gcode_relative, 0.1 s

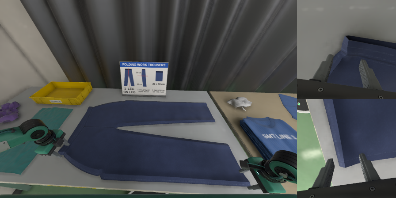R 231 -455 44, 0 0 -100, 100 -4 0, 51. L 361 476 47, 0 0 -100, 100 -5 0, 53. Base. Head 0 42. Camera 135 0 631, 74 0 -67, 0 -100 0

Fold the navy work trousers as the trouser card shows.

T1 G91 G1 X-0.3 Y0.8 Z-5.0
T2 G91 G1 X-1.4 Y0.5 Z-5.6
